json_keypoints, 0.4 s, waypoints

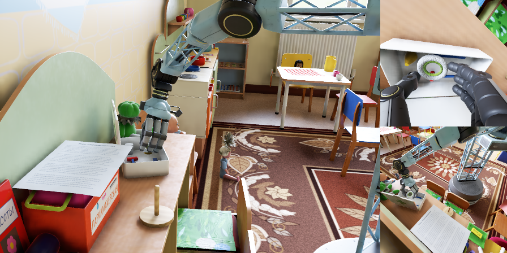R 363 -812 77, 32 6 -95, 28 95 15, 79, tips 0 -68 178, 30 17 179, 0 34 178, -30 34 178. Camera 1065 299 628, -59 -73 -34, -79 62 4
{"arm": {"points": [324.9, -819.7, 190.8, 349.1, -859.4, 69.6, 377.0, -765.4, 85.0], "thumb": [0.0, -68.1, 177.9], "index": [30.3, 17.3, 179.0], "middle": [0.0, 34.4, 178.1], "ring": [-30.3, 34.0, 177.9]}}

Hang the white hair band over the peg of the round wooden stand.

{"arm": {"points": [319.6, -821.5, 242.4, 342.2, -864.5, 120.0, 372.7, -761.7, 137.7], "thumb": [0.0, -78.1, 170.3], "index": [30.3, 11.2, 176.3], "middle": [0.0, 34.6, 178.0], "ring": [-30.3, 33.4, 177.9]}}
